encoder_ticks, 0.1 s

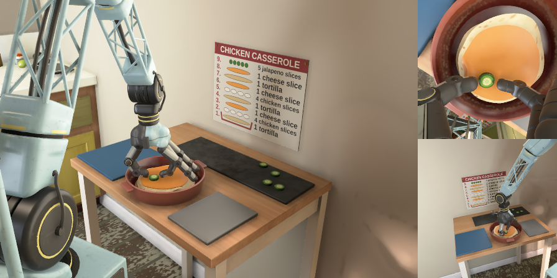R joints -12 23 3 123 -7 34 85, 581 120 906, 2 -4 -100, 42 -91 5, 32, tips 0 -29 158, 30 124 158, 0 26 160, -30 124 157. Torso joints 458. Base. Camera -273 -534 1496, 80 44 -40, 49 -87 2
1910,2313,2077,3442,1973,2432,3018,32,0,-29,158,30,124,158,0,26,160,-30,124,157,458,0,0,2048

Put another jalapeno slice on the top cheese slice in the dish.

1909,2313,2077,3443,1973,2432,3018,32,0,-29,157,30,126,156,0,27,160,-30,124,157,458,0,0,2048
